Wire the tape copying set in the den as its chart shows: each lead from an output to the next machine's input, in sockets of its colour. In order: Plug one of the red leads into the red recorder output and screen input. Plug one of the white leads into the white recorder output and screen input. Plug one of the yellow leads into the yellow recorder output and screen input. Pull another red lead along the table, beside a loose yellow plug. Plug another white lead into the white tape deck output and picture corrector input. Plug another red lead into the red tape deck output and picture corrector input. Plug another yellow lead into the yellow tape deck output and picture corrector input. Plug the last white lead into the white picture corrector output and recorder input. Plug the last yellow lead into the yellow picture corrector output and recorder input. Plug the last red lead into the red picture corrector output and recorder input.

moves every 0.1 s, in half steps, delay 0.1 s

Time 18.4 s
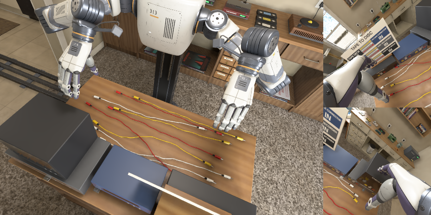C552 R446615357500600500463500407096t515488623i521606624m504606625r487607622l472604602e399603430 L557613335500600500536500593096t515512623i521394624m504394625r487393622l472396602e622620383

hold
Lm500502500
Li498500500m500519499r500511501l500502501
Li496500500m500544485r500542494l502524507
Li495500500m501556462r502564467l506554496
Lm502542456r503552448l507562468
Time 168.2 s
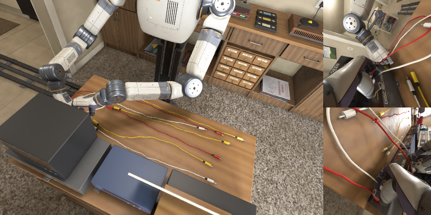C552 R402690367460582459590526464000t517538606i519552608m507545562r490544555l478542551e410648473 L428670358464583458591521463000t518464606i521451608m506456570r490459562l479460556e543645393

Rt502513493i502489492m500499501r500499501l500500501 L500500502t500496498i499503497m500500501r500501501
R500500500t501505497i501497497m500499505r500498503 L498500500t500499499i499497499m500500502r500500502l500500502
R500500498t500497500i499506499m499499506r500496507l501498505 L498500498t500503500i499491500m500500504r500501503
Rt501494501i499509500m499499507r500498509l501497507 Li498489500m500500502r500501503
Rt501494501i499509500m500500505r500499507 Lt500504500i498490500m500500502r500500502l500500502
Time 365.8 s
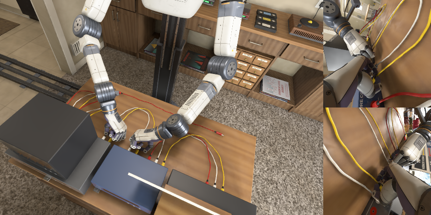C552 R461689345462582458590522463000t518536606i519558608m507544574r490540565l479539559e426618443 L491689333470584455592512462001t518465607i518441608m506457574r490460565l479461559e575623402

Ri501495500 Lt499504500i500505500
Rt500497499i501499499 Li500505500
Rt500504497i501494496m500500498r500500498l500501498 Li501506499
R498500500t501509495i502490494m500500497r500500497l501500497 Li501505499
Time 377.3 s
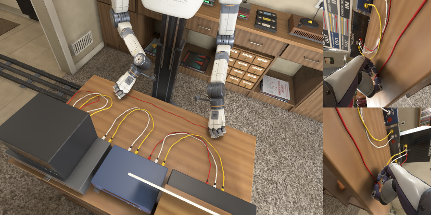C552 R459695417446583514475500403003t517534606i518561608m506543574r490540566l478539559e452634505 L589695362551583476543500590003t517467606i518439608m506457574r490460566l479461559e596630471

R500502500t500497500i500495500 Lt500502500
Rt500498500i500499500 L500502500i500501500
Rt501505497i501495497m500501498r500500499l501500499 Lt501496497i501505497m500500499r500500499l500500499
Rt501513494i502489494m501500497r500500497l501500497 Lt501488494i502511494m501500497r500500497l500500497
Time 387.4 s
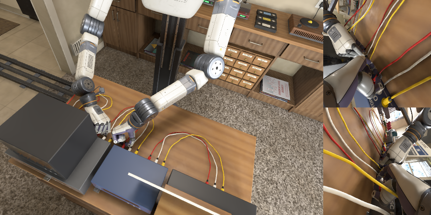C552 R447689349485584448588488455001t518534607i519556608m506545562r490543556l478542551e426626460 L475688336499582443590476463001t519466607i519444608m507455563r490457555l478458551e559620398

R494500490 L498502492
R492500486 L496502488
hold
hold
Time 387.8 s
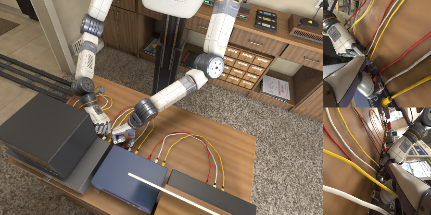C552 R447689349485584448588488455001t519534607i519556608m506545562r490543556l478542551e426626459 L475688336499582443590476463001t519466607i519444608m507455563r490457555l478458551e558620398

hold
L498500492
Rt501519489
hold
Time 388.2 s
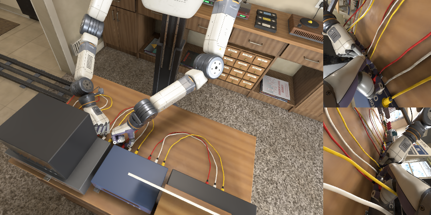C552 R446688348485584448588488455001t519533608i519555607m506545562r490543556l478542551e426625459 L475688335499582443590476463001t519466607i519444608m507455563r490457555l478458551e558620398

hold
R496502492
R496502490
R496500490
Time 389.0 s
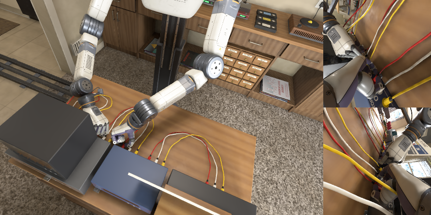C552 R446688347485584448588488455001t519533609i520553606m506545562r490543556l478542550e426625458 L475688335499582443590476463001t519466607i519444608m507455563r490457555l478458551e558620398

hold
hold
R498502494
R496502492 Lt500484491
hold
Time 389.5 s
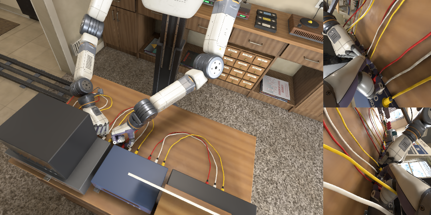C552 R446688347485584448588488455001t519533609i520553606m506545562r490543556l478542550e426625458 L475688335499582443590476463001t519466607i519444608m507455563r490457555l478458551e558620398

hold
hold
hold
R498502498i502488494 L500502496t500487493i502512493
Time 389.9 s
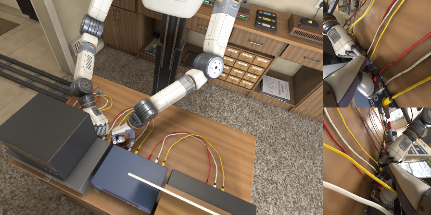C552 R445688347484583447588488455001t519533609i520553605m506545562r490543556l479542550e426625458 L475688335499582443590476463001t519466607i519444608m507455563r490457555l478458551e558620398

R500502502t500516490i501492496m500499502r500500502l500499501 L502502498t500495498i501505498
R502502502t499508495i499500500m500499506r500499503l500499503 L502502500t500501500i500499500
R502502504t499501497i499507502m500499510r500498508l500498506 L502502504t500503500i499497500
R504502510t499500497i499508502r500499505 L504502510t500503500
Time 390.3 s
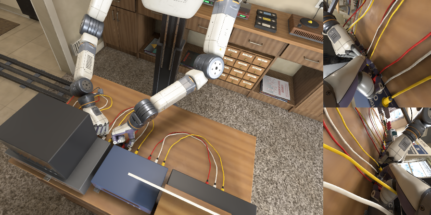C552 R445688347484584448588488454001t519533609i519554606m506544564r490542557l478541551e426625459 L475688335499582443590476463002t519466607i519444608m507455563r490457555l478458551e559620398

R508502514t499499498i499507501r500499503l500499504 L506502516
R510506516i499506502m500500502r500500502l500500502 L506504518t500501500i500498500m500501502r500501501l500501501
R506506514i499504501m500500502l500500502 L506506516t499499500m500501506r500503503l501503503
R502506510t500500501r500500502 L504506510i499498500m500502507r500501505l500501504
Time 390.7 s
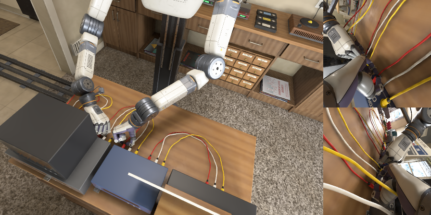C552 R447689350485584448588488454005t518533606i518562608m507544573r490541563l478540557e426626461 L476689338499582443590476463006t519469607i519440608m507456564r490457556l478459551e561622400

Rr500500502 Lm500501507r500501504l500501503
Rl501500501 Lm500500506r500501506l500500506
R500502500i500499500 Lm500500502r500501505
Lm500500502r500501505
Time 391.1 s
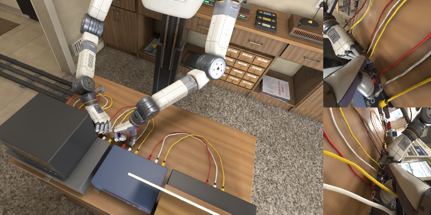C552 R447689351485584448588488454006t518533607i518564608m507544574r490541565l479540559e425626462 L477689339499582443590476463005t518468607i518438608m507457572r490460562l478461557e562622400

Rt500504500i501495500l500499501 Lt500495500i501505500m500499502l501500502
Ri501495500
Ri501495500 Li501505500
Ri501494500 Li501505500
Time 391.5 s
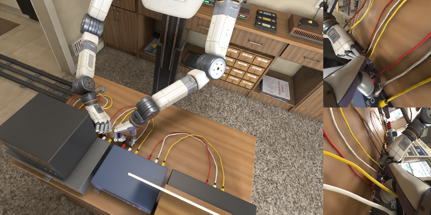C552 R447689351485584448588488454001t518536607i518560608m507544574r490541566l479539560e425626462 L477689339499582443590476463000t518464607i519443608m507456574r490460566l479461560e562622400

Ri501494500 Lt499503500i500505500
Rt500496500i501494500 Lt500504500i500505500
Ri501494499 Li501505499
Ri500495499 Li501505499
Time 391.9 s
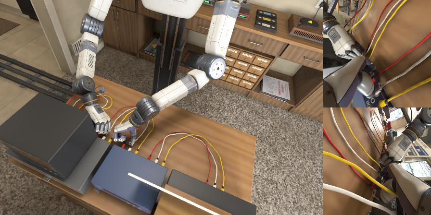C552 R447689351485584448588488454000t518535607i519553609m507544574r490541566l479539560e425626462 L476689339499582443590476463000t518466607i519448608m507456574r490460566l479461560e562622400

Ri500495498 Lt500496498i500503498
Rt500505498i500497498m500500499l500500499 Lt501489495i501508494m500500497r500499498l500500498
Rt501512495i502492495m500500497r500500498l501500498 Lt501488495i502508494r500500497
Rt502517491i503488491r500500497l501500497 Lt500491496i501507495m500500497l501500497
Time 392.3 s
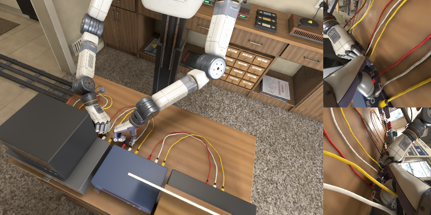C552 R447689351484584448588488454000t518535606i520548607m507544574r490541566l479539559e425626462 L476689339499582443590476463000t518465606i520450607m507456573r490460565l479461559e562622400

Rt502517491i503487490m500500497 Li501507496m500500497r500500497
Rt502517491i503486490m500500497r500500497l501500497 Lm500500497r500500497l501500497
Ri503486489m500500497r500500497 Lt500491496m500500497r500500497
Rt502517490m500500497l500500498 Li501508495m500500497r500500497l500500498
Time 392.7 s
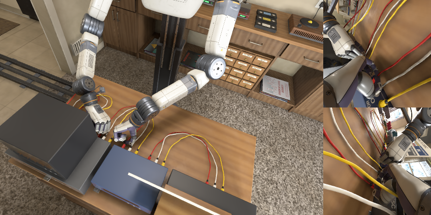C552 R447689351484584448588488454000t518539606i520548607m507544570r490540562l479539556e425626462 L476689339499582443590476463000t518465606i520450607m507456569r490460561l479461556e562622400

Ri503485488m500500497r500500497l500500498 Lm500500497r500500497l500500498
Rm500500497l500500498 Lm500500497l500500498
Rm500500497r500501497l500501498 Lm500500497r500499498l500499498
Rm500500497l500501498 Lm500500497
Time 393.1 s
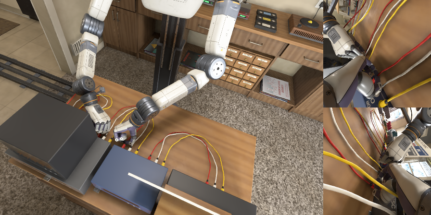C552 R447689351484584448588488454000t518539606i520548607m507544566r491540559l479539553e425626462 L477689339499582443590476463000t518464606i519450607m507456566r491460558l479461553e562622400

R498500498r499501498 L500500496m500499498r499499499l500499499
R496500492m500501498r499501499l500501499 L498500492r499499499l500499499
R496500488r499501499 L496500488
R496502488r500501499l500501499 L494500486t501489495i502509494r500499499l500499499
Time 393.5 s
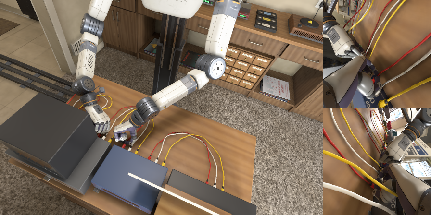C552 R446689350484584448588488454000t518539606i520548607m507545563r490542557l479540552e426626461 L477690339499582443590476463000t518464606i519450607m507455563r490459557l479459552e561622400

R496502488r500501499l500501499 L494498482t501488494i502510493r500498499
R496502488r500501499 L492498480t501486493i503512492
R496500490 Lt501485493i503513492
R498502494 Lt501484492i503514491
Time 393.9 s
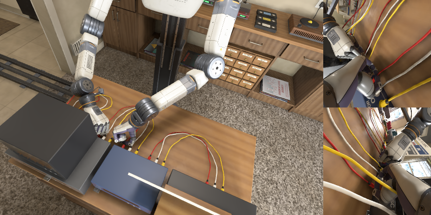C552 R446689348484584448588488454000t518539606i520548607m507545563r490543556l478542551e426626459 L476690338499583444590476463000t518463605i520450606m507455563r490457556l478458551e560621399

Lt501483491i503515490
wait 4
R498504496
hold
hold
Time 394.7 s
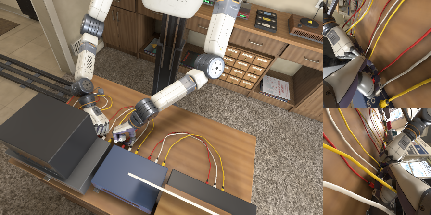C552 R446689348484584448588488454000t518539606i520548607m507545563r490543556l478542551e426626459 L476690338499583444590476463000t518463605i520451606m507455563r490457556l478458551e560621399

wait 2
Rt502514492i503489492
Rt501510494i501494494m500501498r500501498l500501499
Rt501505497i501497497m500501497l500501498 L496498486
Rt500501498i500501499r500501498
Rt500500499i500501500m500499501r500500501l501500501
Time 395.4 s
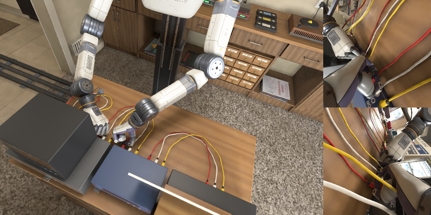C552 R446689348484584448588488454000t518539606i520550607m507546560r490544554l478543549e426625458 L476690338499583444590476463000t518463605i520451606m507455563r490457556l478458551e559621399

Rm500499505r500499503l501499503
Rm500498506r500498505l501498504
Ri500497499m500499505l501498504
Rt501507497i501491495m500499503r500499503
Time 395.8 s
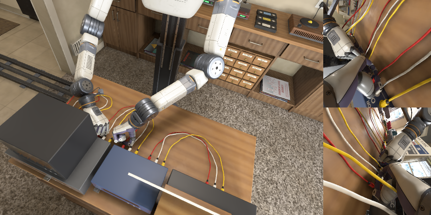C552 R446689348484584448588488454000t518538605i520551607m507544565r490542558l478541552e426625458 L476690338499583444590476463000t519463605i520451606m507455563r490457556l478458551e559621399

Rt502513493i503486491m500500501r500500501
Rt502516490i503485489m500501498r500501499l500501499 L494498484
Rr500501498l500501498 L494498482
Rt503517490m500500497r500501497
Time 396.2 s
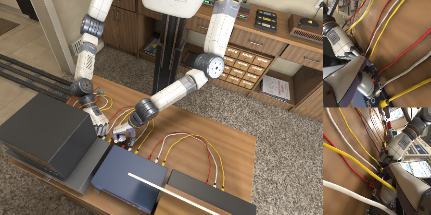C552 R446689348484584448588488454000t517538605i520548607m507545565r490542558l479541553e426625458 L476690337499583444590476463000t519463605i520451606m507455563r490457556l478458551e559621399

Ri504485488m500500498l500501498
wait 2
R496504490 L494496478
R494504484 L492496476
R494502484r499501499
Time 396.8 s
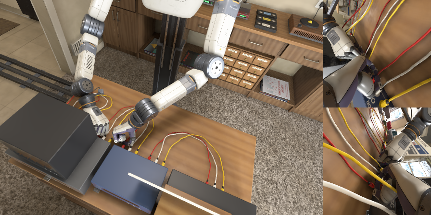C552 R445689347484584448588488454000t517539606i520549607m507545563r490543556l478542551e427625457 L476690337499583444590476463000t519463605i520451606m507455563r490457556l478458551e559621399

R494502488
hold
Rt502515491i502489491m500501498r500500499l500501500
Rt502510495i502493495m500501497r500501498l500501499
Rt501505498i501498498l499501498 L496496482
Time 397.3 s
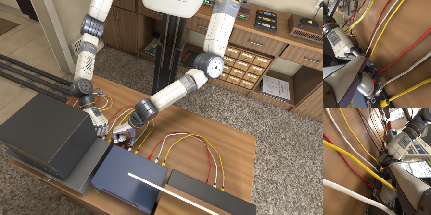C552 R445689347484583447588488455000t517539606i520549607m507545562r490543555l478542550e427625457 L476690337499583444590476463000t519463605i520451606m507455563r490457556l478458551e559620399

Rt500500499i500502500l499500499 L500496492
Rm500499503r500499502l500499502 L502498500
Rm500499505r500498504l501498504 L502500506
Rm500499505r500498504l501498505 L502500506t501486492i503513491
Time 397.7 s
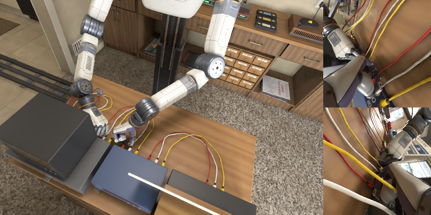C552 R445689347484583447589488455000t517538605i520550607m507545562r490543555l478542549e426625458 L476689338499582443590476463000t518463606i520451607m507455563r490457556l478458551e561621399

Rm500499504r500499503l500499504 L502502506t501488494i502511493
Rt501504498i501497498m499499503r500499503l499500504 Lt501491496i502508495m500500501r500500501l500500501
Rt502510495i502492495l499500503 Lt500494497i501506496m500501502r500501502l500501502
Rt503516490i503487490m500501499r501500500l499501501 Lt500495498i501505497m500501504r500501503l501501503
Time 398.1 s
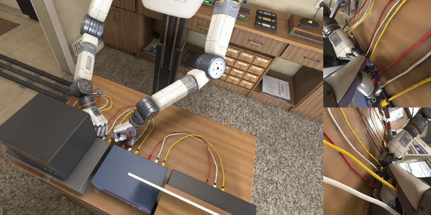C552 R445689347484583446588487455000t517539605i520550606m506544567r490541559l479540553e427626458 L476689338499582443590476463000t518463607i519451608m507455563r490457557l478458551e561622400

Rt502511494i502491494m500500497r500501497l499501498 Li501505496m500501504r500501504l501501503
Rt501506497i501495497 Lm500501504l501501503
R498502490t500500499i501500500m500500497l499501498 Lr500501503
Rt500499500i500501501r500500498 Lm500500502
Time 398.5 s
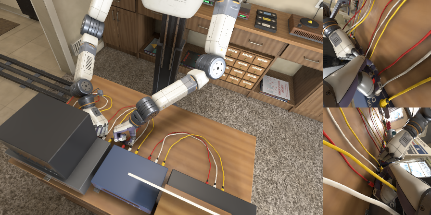C552 R445689347484583446588487455000t517539605i520550606m506544565r491542557l479541551e427626458 L476689338499582443590476463000t518463607i520450609m507456568r490458560l479460555e561622400

R500502498t500498500i500504501m501500500r501500500l499500501 Ll500500501
R502502504t500495501i499509502m500499506r501498503l500499505
R502502506t500493501i499513502m500500508r500500506l500498508
R504502506m499501508r500499505l500498508
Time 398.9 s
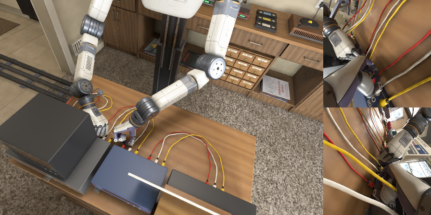C552 R445689347484583447588488455000t517537605i520552606m507543565r491542557l478541551e426625458 L476689338499582443590476463000t518463607i520450608m507456570r490459562l479460556e561622400

R508500506i498510502m500500506
R512500510i498508502r500500502l500499504
R512498512t500501500i498507502r500500502l500500502
R512496512l500500501
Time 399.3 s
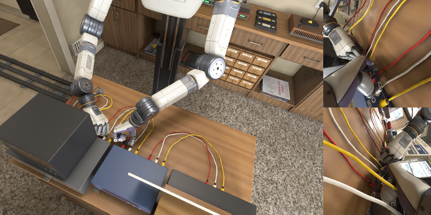C552 R445689349484584448588488454006t517531606i518561607m507543574r491541563l478538560e426626460 L476689338499582443590476463000t518463607i520450608m507456570r490459562l479460556e561622400

R510496510r500500502
Ri499503501l500500499
R502502502i499501501r499499502l501500499
Ri499499500
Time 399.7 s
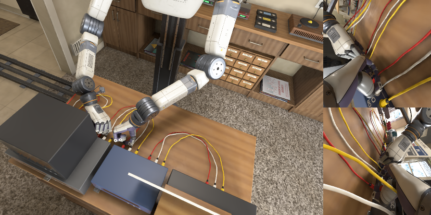C552 R447689350485584448588488455006t517532606i517565608m507543574r491541565l478539560e425626462 L476689338499582443590476463000t518463607i520450608m507456570r490459562l479460556e561622400

hold
Ri500498500
Ri500498500
Rt501504501i501494500
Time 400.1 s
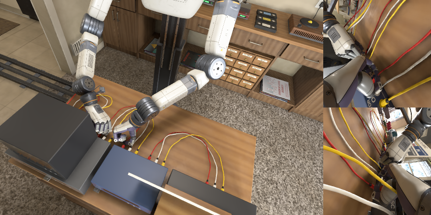C552 R447689350485584448588488455006t517532606i518563608m507543574r490540566l479539559e425626462 L476689338499582443590476463000t518463607i520450608m507456570r490459562l479460556e561622400

hold
Rt500503500i501494499
Rt500502500i501494500
Ri501495500
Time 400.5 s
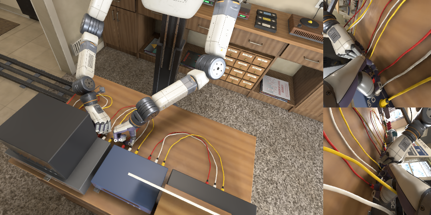C552 R447689350485584448588488454000t518536607i519557608m507543574r490540566l479539559e425626462 L476689338499582443590476463000t518463607i520450608m507456570r490459562l479460556e561622400

Rt500499500i501495500
Rt500496500i501495499
Ri500495499
Rt500501499i500499499
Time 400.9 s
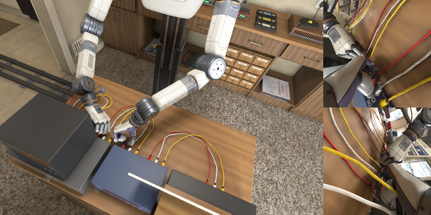C552 R447689350484584448588488454000t518534607i520551608m507543574r490540566l479539559e425626462 L476689338499582443590476463000t518463607i520450608m507456570r490459562l479460556e561622400

Rt501508497i501496497m500500498r500501499l500501499
Rt501514493i502491493m500500497r500500497l500500498
Rt502517490i503486490m500500497l501500497
Rt502516491m500500497r500500497l501500497
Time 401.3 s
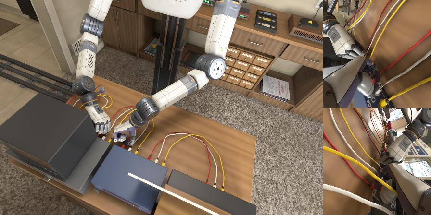C552 R447689350484584448588488454000t518538605i520549606m507543573r490540565l479539558e425626462 L476689338499582443590476463000t518463607i520450608m507456570r490459562l479460556e561622400

Rt502516491m500500497r500500497
Rt502517491i503486490m500500497r500500497l500500498
R500498502m500500497r500500497l500500498
Rt503517490i504485489m500500497r500500497l500500498
R500498502m500500497l500501498
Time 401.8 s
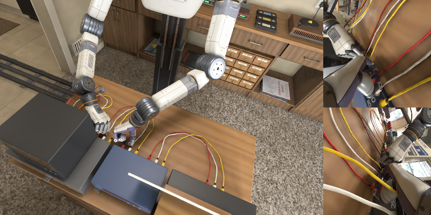C552 R447689350485584448588488454000t517539606i520549607m507543568r491540560l479539554e425626462 L476689338499582443590476463000t518463607i520450608m507456570r490459562l479460556e561622400

Ri504485488m500500497r500501498l500501498
Rt503517489m500500497
Rm500501498r499501498l500501499
Rr499501499l500501499
Rm500501499r499501499
Rr500501499l500501499
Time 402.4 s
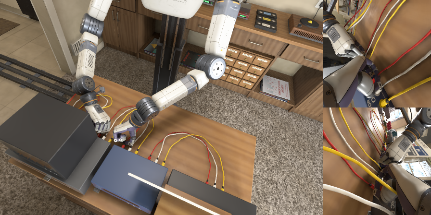C552 R447689351485584448588488454000t517539606i520549607m507545563r490542556l478542551e425626462 L476689338499582443590476463000t518463607i520450608m507456570r490459562l479460556e561622400

Rr500502499
R498500496
R496500490
R496500488
R496500490
R498500492
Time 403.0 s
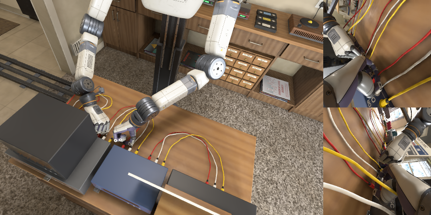C552 R446689349485584448588488454000t517539606i520549607m507545563r490543556l478542551e426626460 L476689338499582443590476463000t518463607i520450608m507456570r490459562l479460556e561622400

R498498492
hold
hold
hold
